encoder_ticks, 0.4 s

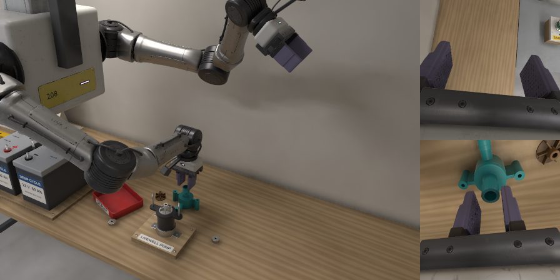R joints 59 -9 -96 76 60 -83 1, 386 172 99, 0 0 -100, -100 4 0, 30. L joints 79 16 -41 86 27 -95 38, 699 129 593, 82 0 -57, 0 -100 0, 94. Torso joints 463. Base. Camera 865 -691 808, -37 80 -48, 89 44 5
2718,1950,958,2918,2735,1105,2058,30,2947,2232,1580,3029,2360,972,2479,94,463,0,0,2048

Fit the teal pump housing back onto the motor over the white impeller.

2687,1939,940,2864,2713,1144,2033,40,2947,2232,1580,3029,2360,972,2479,94,463,0,0,2048
